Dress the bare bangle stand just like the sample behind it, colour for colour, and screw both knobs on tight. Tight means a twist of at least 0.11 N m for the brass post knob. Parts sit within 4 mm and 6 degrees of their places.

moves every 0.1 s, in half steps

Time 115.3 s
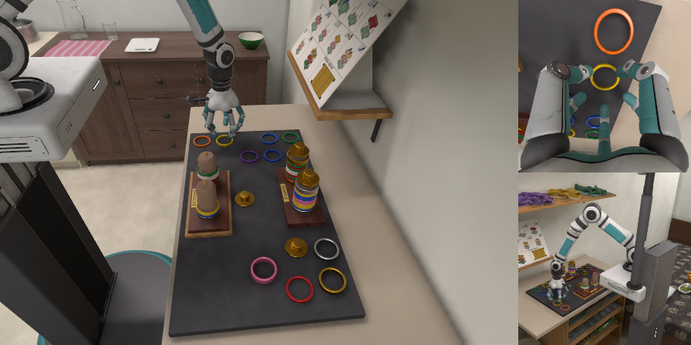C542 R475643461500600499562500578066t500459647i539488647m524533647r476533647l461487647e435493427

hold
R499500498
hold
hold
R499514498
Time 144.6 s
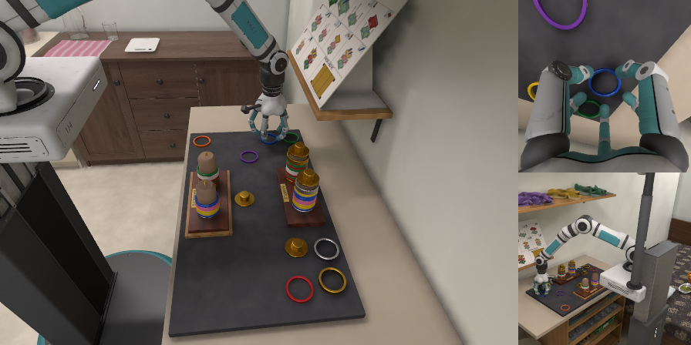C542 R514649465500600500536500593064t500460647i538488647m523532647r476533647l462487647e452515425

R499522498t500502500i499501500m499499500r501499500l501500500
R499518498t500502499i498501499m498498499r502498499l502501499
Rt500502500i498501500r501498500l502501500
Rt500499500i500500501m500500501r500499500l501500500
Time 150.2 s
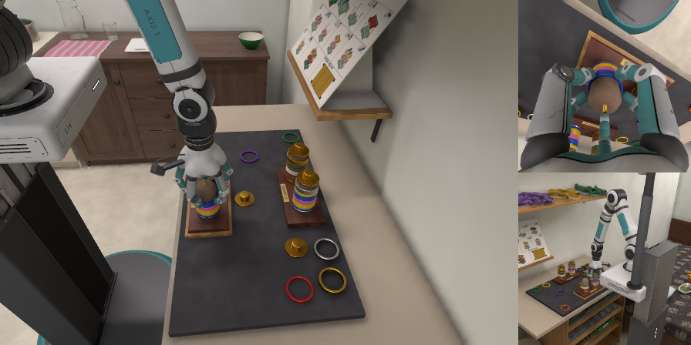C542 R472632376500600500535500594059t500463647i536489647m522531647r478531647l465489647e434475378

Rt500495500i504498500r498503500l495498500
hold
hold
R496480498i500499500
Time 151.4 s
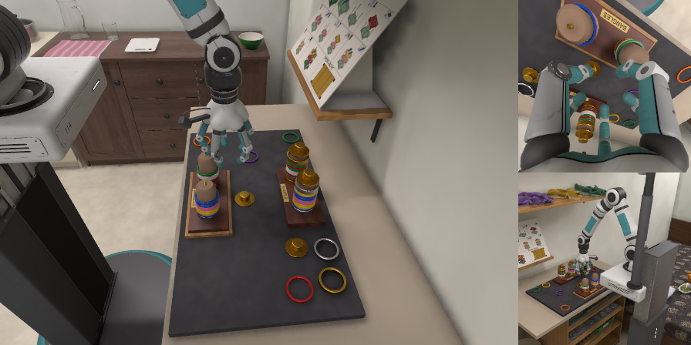C542 R485618400500600499535501594066t500459647i539487647m524533647r476533647l461487647e427471388

R550528582
R548530581
R549532578
R551536577
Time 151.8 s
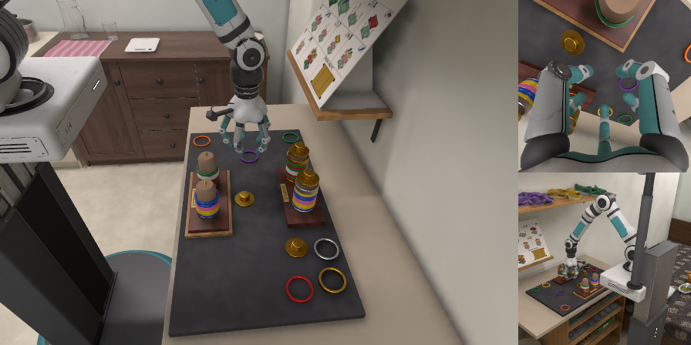C542 R497625418500600499535501594066t500459647i539487647m524533647r476533647l461487647e437480398

R552540576
R554540575
R555540572
R557542568
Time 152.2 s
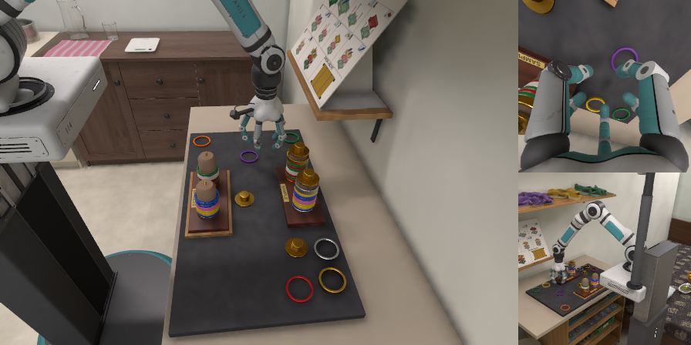C542 R509635435499600499535501594066t500459647i539487647m524533647r476533647l461487647e447493408

R557542565
R557540558
R556536549
R543524532
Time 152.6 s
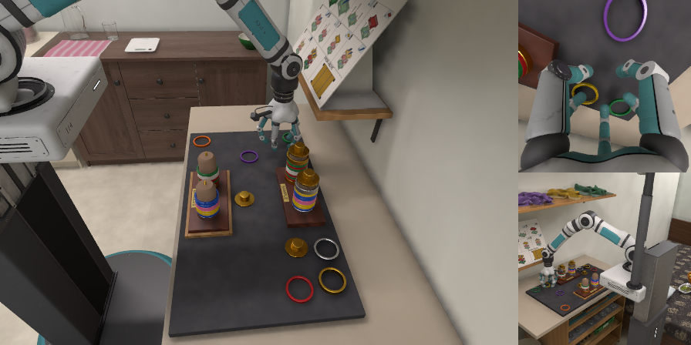C542 R522644448499600499535501594066t500459647i539487647m524533647r476533647l461487647e455509415

R527514518
R515506509
R509502503
hold
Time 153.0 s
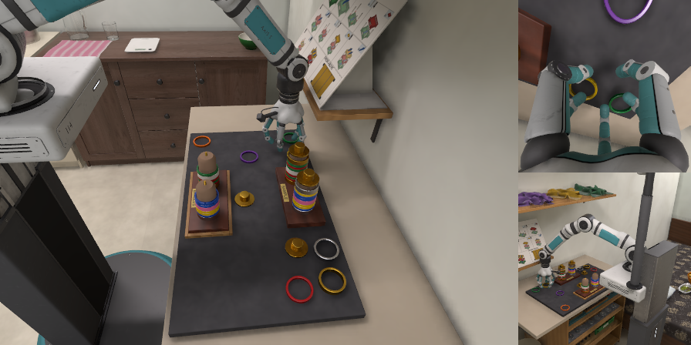C542 R526646450500600500535500594066t500459647i539487647m524533647r476533647l461487647e457515417

hold
hold
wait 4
R498510497
R498522497
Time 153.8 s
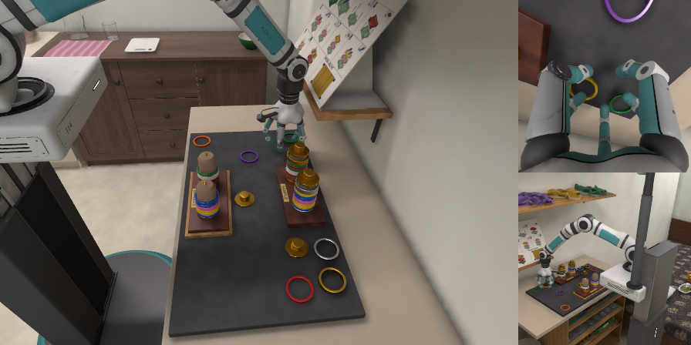C542 R526647450500600500535500594066t500459647i539487647m524533647r476533647l461487647e457516417

R499528498
R497526499
R487516499
R477502498
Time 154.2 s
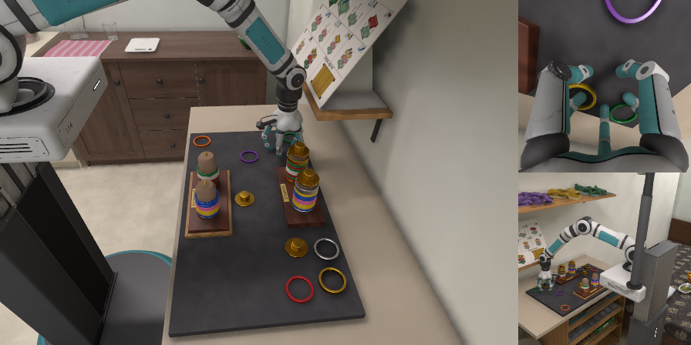C542 R525652450500600500535500594066t500459647i539487647m524533647r476533647l461487647e458519417

R471498500
R471498500
R471498500
R471498500
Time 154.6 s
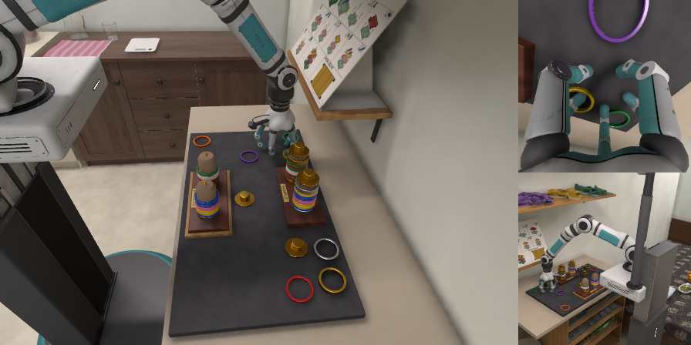C542 R519652450500600500535500594066t500459647i539487647m524533647r475533647l461487647e456515418

R472498502
R475496502
R487492499
R501484497
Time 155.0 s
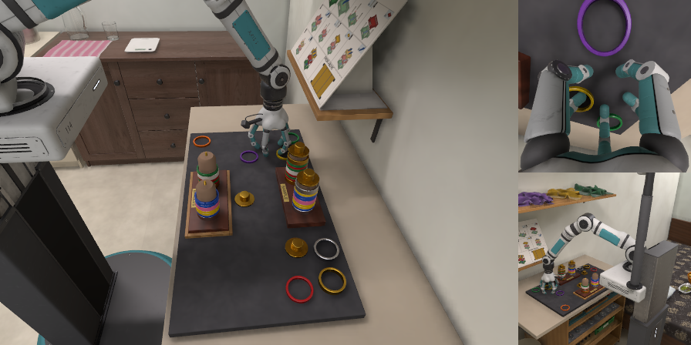C542 R514652451500600500535500594066t500459647i539487647m524533647r476533647l461487647e455512419

R505472497
R507464496
R522468486500498500500
R537476476
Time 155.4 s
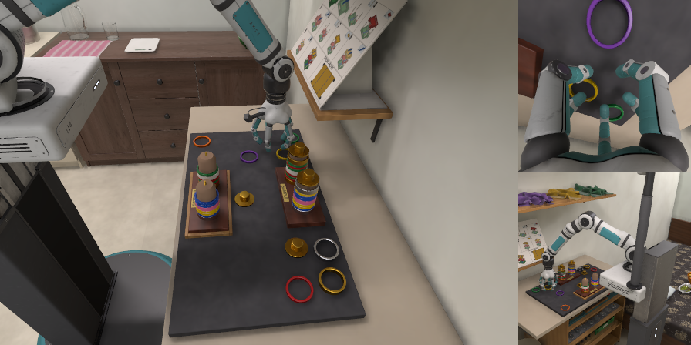C542 R517646450500600500535500594066t500459647i539487647m524533647r476533647l461487647e454509417

R540486474
R537492476
R524494482
R511496488
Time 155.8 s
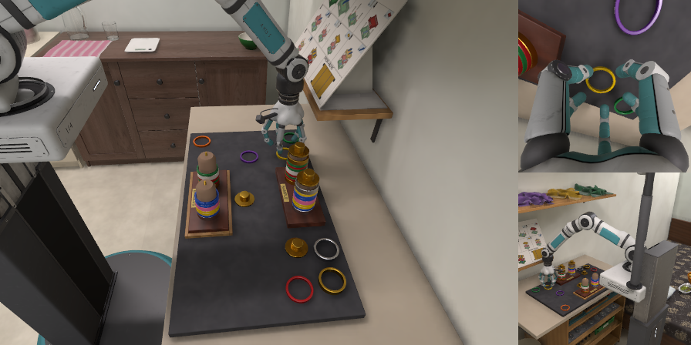C542 R525644445500600500534500594066t500459647i539487647m524533647r476533647l461487647e457512414

R507498493
R504498495
R501498497
hold
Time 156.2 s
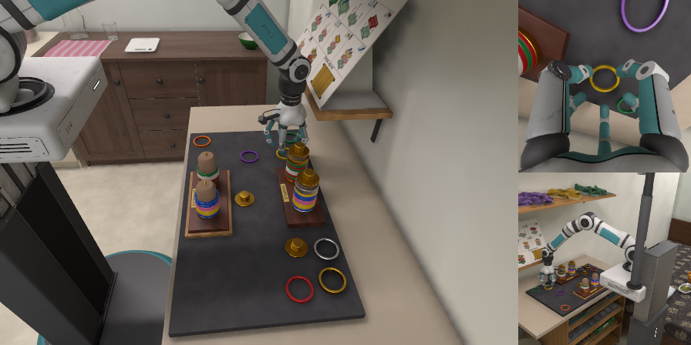C542 R526644444500600500534500594066t500459647i539487647m524533647r476533647l461487647e457512414

hold
R499514498
R499528498t500503500i498501500m499498500r502498500l502501500
R499530498t500504499i497501499m498497499r503497499l503501499
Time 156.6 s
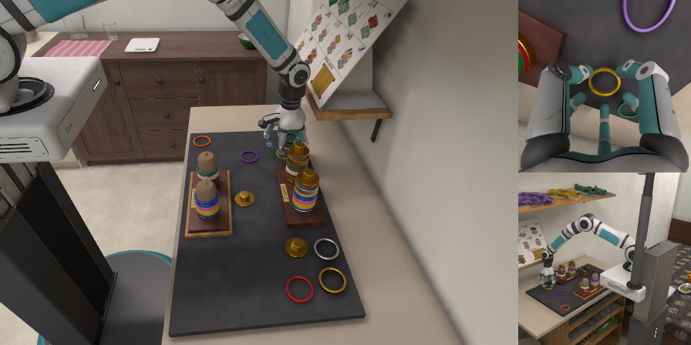C542 R527648444500600500534500594064t500460647i538487647m523533647r476533647l461488647e458515414

R499526498t500504499i496501499m498496499r503496499l504501499
R499522498t500502500i499500500m500499500r501499500l501500500
R499516498t500499500l501500500
R499508498t500499500m500501500
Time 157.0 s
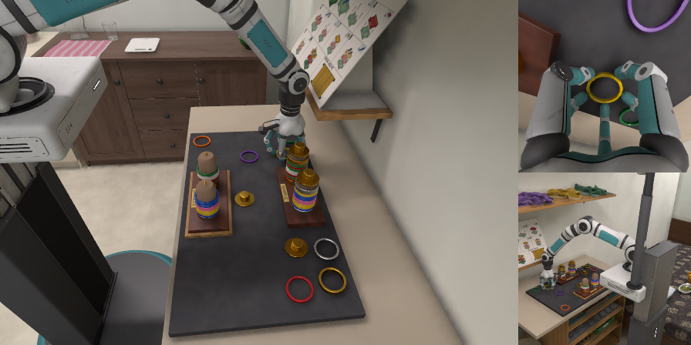C542 R527653444500600500534500594059t500462647i536488647m523530646r478530646l463488646e459519415

hold
Ri500501500
Rt500502500i499501500m499499500r501499500
Rt500505500i496502500m498497500r503496500l504501500
Rt500505500
Rt500505500m498496500
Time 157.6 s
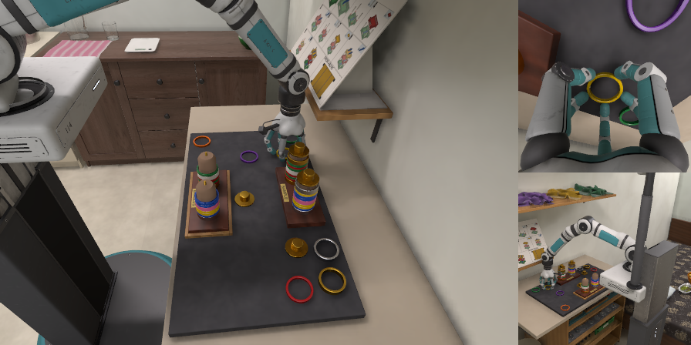C542 R527653444500600500534500594056t500464647i535488647m521530646r479530647l466489646e459519415

Rt500500499i495502500m501500500r500500499l504501500
Rt500503499i497501499m499498499r502497499l502501499
Ri497501499m498497499r502496499l502501499
Rt500504499
hold
Rm498498499
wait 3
R498498497
R498496497
R496490498
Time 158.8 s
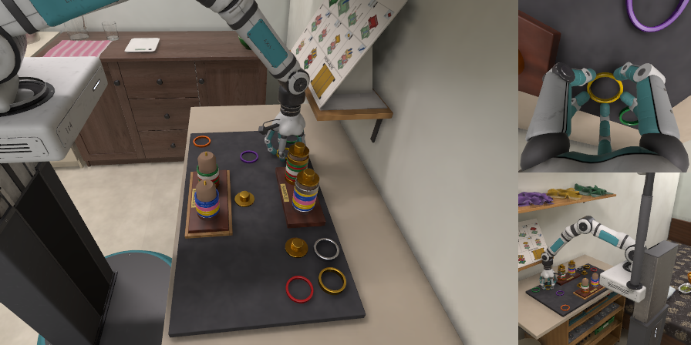C542 R527653444500600500534500594055t500465647i534489647m521529646r479530647l467489646e459519415

R496482498
R495474496
R479466490
R460460479
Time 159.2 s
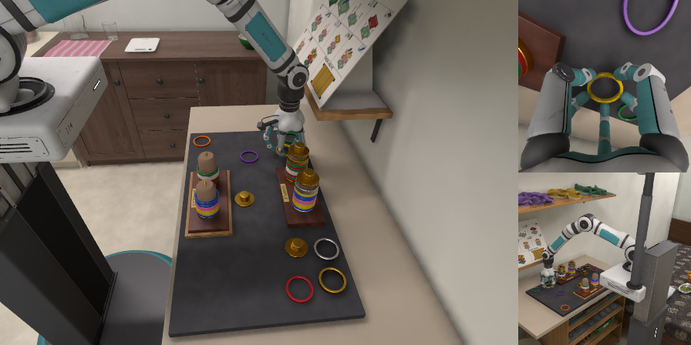C542 R525648443500600500534500594055t500465647i534489647m521529646r479529647l467489646e458513414

R443450461
R433444441
R430444431
R434448426
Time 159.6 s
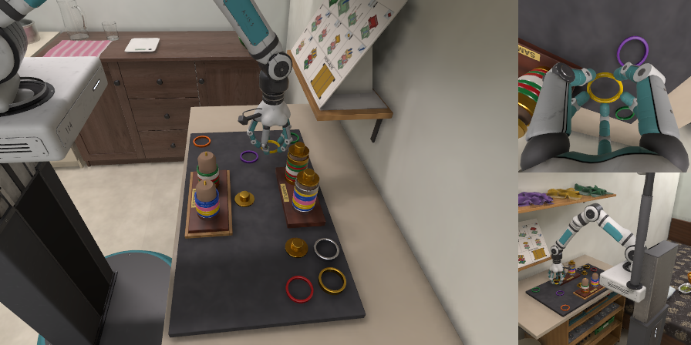C542 R511636432501600500534500594055t500465647i534489647m521529646r479529647l467489646e450496407

R437450422
R437452419
R439454418t500503499r503497498
R439458415
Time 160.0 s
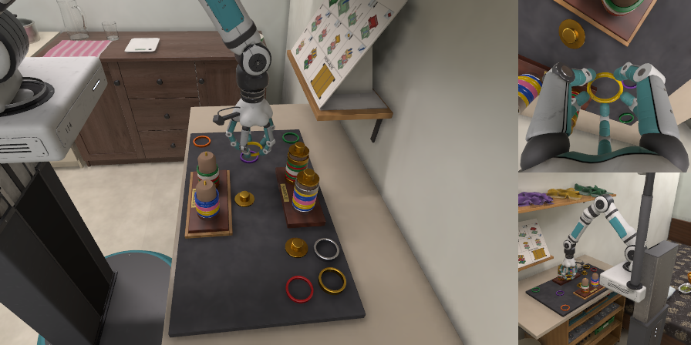C542 R498626415501600500534500594055t500465647i534489647m521529646r479529647l467489646e439481397

R440462413
R442464412498502501500
R442466412
R442472412
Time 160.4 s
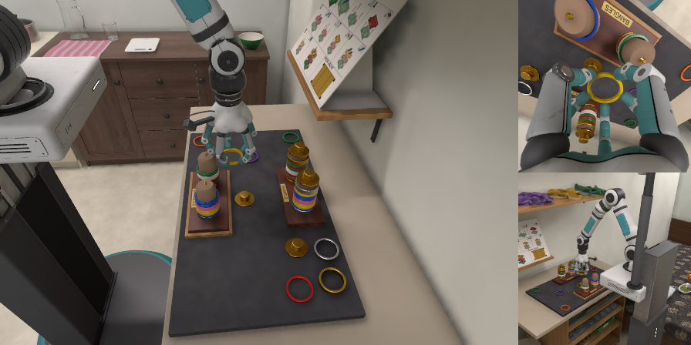C542 R485618396500600500535500594055t500465647i534489647m521529646r479530646l467489646e428471387

R443480413
R449488419
R460498440
R475506462
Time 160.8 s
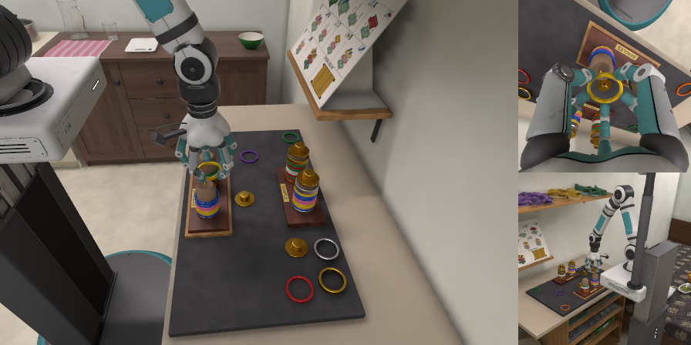C542 R474616379500600500535500594055t500465647i534489647m521529646r479530646l467489646e420467380

R487508480
R493506490500500500500
R495504496
R496500498
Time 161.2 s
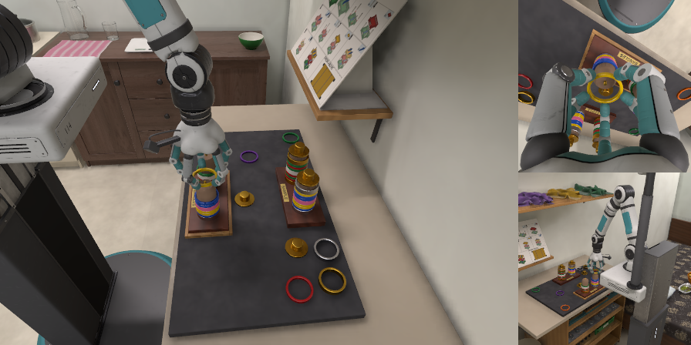C542 R472617376500600500535500594055t500465647i534489647m521529646r479530646l467489646e420467379

hold
R499498498
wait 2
R499500498
hold
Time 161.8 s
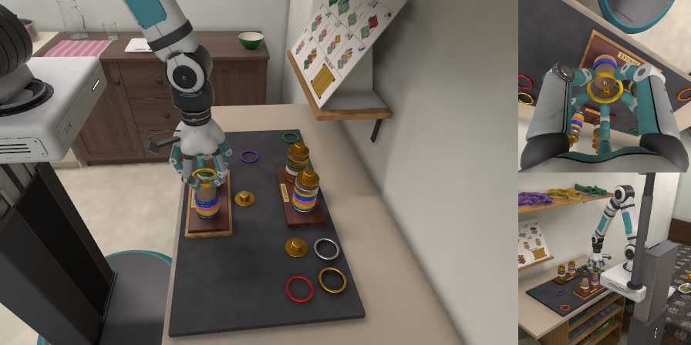C542 R472617376500600500535500594055t500465647i534489647m521529646r479530646l467489646e420467379

hold
hold
R497516499
R497536499
R499546498
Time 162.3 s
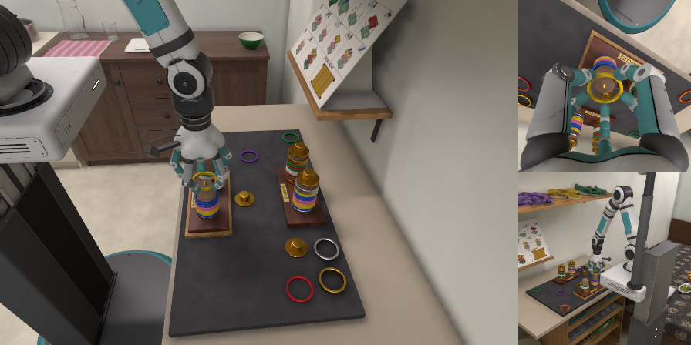C542 R472621376500600500535500594055t500465647i534489647m521529646r479530646l467489646e424469379

R499548498t500502499r502498499
R497538499t500501500i499500500m499499500r501499500l501500500
R497524499t500499500i501500500m500501500r500501500l499500500
R497510499m501501500
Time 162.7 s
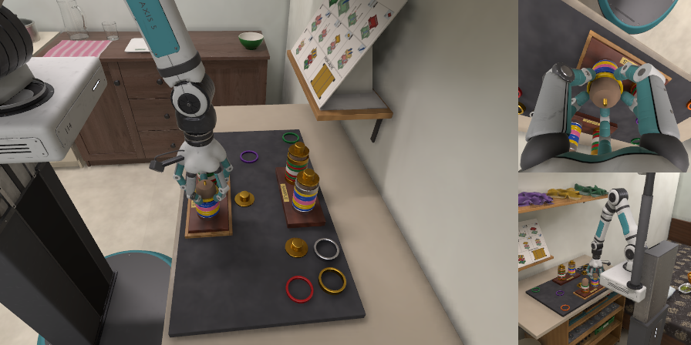C542 R472630376500600500535500594056t500464647i535489647m521530647r479530647l467489646e432474378

Rt500499500i501500500m501501500r499501500l499500500
Rt500499500i501499500m501501500r499501500l498499500
Rt500497500i503499500m502503500r498502500l497499500
Rt500495500i504499500r498502500l496499500
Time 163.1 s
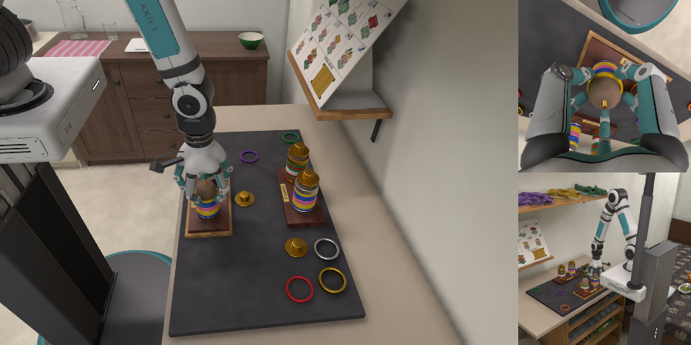C542 R472630376500600500535500594061t500462647i537488647m523532647r478532647l464488646e432474378

Rt500496500i503499500l497499500
R498496497
R498480497
R501460497500502500500
